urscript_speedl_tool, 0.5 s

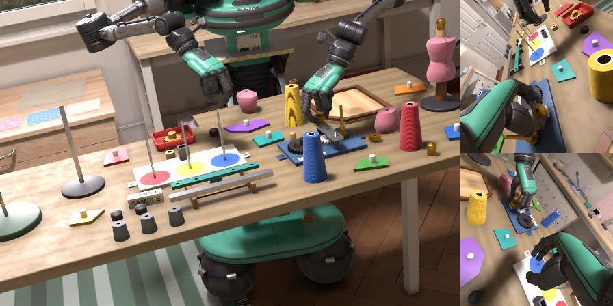R -110 530 1481, 0 100 0, 78 0 -63, 30, tips 15 24 125, 24 69 125, 6 69 126, -10 40 66, -22 39 60. L 143 606 1455, -1 100 0, 87 1 49, 21, tips 15 -29 124, 24 -66 125, 6 -65 125, -10 -43 56, -22 -41 51. Camera 671, -6 42 91, 99 14 0

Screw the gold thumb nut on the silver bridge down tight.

speedl(in_tool([0.000, 0.000, 0.000, 0.00, 0.00, 0.00]), a=5) # right
rq_move(175) # right
set_thumb([0.000, 0.000, 0.000]) # right
set_index([0.000, 0.000, 0.000]) # right
set_middle([0.000, 0.000, 0.000]) # right
set_ring([0.000, 0.000, 0.000]) # right
set_little([0.000, 0.000, 0.000]) # right
speedl(in_tool([-0.004, -0.001, 0.003, 0.00, 0.00, 1.84]), a=5) # left
rq_move(239) # left
set_thumb([0.001, -0.010, -0.005]) # left
set_index([-0.001, 0.004, -0.002]) # left
set_middle([-0.001, 0.001, 0.000]) # left
set_ring([0.000, 0.000, 0.000]) # left
set_little([0.000, 0.000, 0.000]) # left
